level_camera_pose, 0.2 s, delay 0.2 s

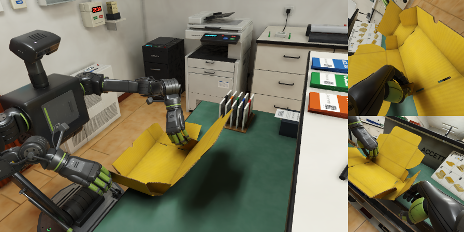R -263 578 562, 19 95 25, 96 -13 -26, 31, tips 15 24 125, 21 69 125, 4 70 125, -13 70 122, -28 73 109. L -2 604 795, 36 93 7, 22 -16 96, 0, tips 16 -42 123, 21 -56 124, 5 -56 125, -13 -56 122, -28 -55 109. Base. Camera 1460, -2 52 85, 100 5 0
R434644391519595525596487474031t500500500i500500500m500500500r500500500l500500500 L499651449536593507522484596000t500500500i500500500m500500500r500500500l500500500 B500500500

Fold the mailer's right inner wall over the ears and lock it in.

R440640394517596521597487478031i500501500 L500652449536593507521484596000t503490497i500505498m500503499r501502499l499501499
